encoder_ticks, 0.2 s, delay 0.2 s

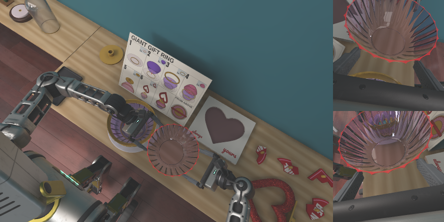R joints 82 82 -87 93 -38 78 -87, 396 -308 953, -1 80 -60, 100 1 0, 110. L joints 73 25 -77 108 -93 48 -12, 391 -110 954, 2 -80 -60, -100 -2 0, 110. Torso joints 358. Base. Camera 242 -219 1741, 33 15 -93, 56 -83 6
2979,2977,1061,3111,1612,2938,1057,110,2878,2337,1175,3275,987,2591,1908,110,358,0,0,2048

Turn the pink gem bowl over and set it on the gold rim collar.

2940,2953,1035,3124,1824,2881,964,110,2725,2472,1292,3334,1166,2474,1654,110,360,0,0,2048
